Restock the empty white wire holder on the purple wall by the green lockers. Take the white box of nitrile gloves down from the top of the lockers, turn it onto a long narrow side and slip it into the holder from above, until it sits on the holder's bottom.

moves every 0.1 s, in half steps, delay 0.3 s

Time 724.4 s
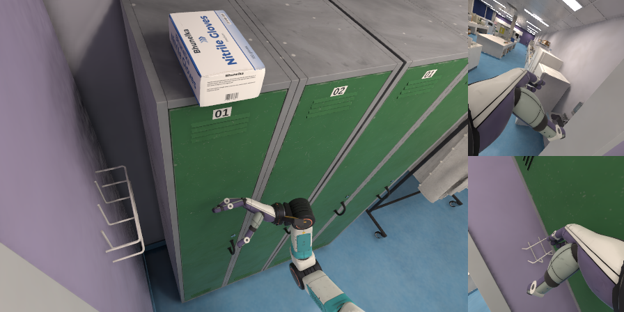C551 R516677332424527441435461566093t515490622i521603619m504605623r487605619l472601598e594751324 L475599198442533575581514557093t515510622i521397619m504395623r487394619l472398598e513648122

hold
R502486496493494507500t500504500i500497501m500496500r500496500l500498501
R505466493482486516500t500505500i500496501m500495500r500495500l500497502
R505448489473478525500i500496501m500495500r500495500
R506436485466472532500t500505501m500499500l500498501
R508432483462468533500t501518501i500492502m500495500e433504471
R512434485460466531500t500500499i500502500m500499500e431500471 L502498498
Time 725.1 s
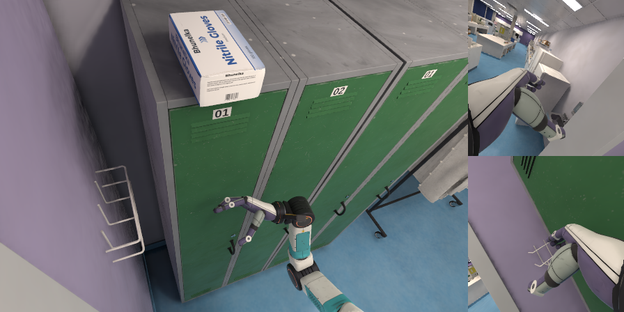C551 R516672330427515434434462565091t515494622i521600620m504601623r488601620l472599600e592751324 L475599198442533575581514557093t515510622i521397619m504395623r487394619l472398598e513648122

R516436488460464527500t500498499i500500501m500499500e437496474
R519436490461462525500t500492499i500502500m500501500
R521438493461460523500t500496500m500501500
R521444495461458521500i500501500 L500500500
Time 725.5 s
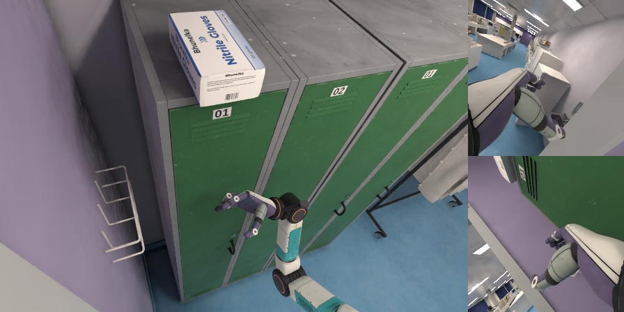C551 R519656326446477419427464558081t515502623i521597621m504598623r488599620l472598600e578751318 L475599198442533575581514557093t515510622i521397619m504395623r487394619l472398598e513648122

R521446497461456519500
R522446499462456517500
R522448501464454516500e470488486
R522450503464454514500e481490494
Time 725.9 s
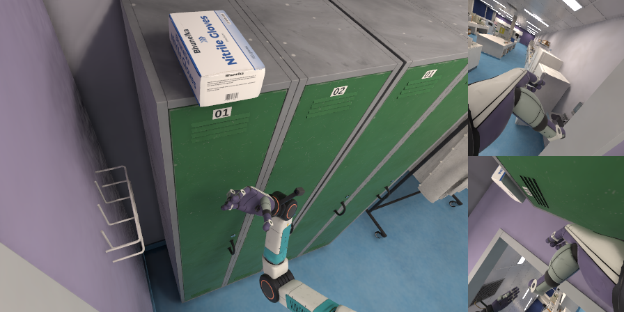C551 R525642325479446419417466544087t515496622i521598621m504599623r488599620l472598600e566749313 L475599198442533575581514557093t515510622i521397619m504395623r487394619l472398598e513648122

R523454507465452510500e490492501
R521456509467450510500e492492501
R519456508467450510500e486490496
R517458510467450508500e492490503
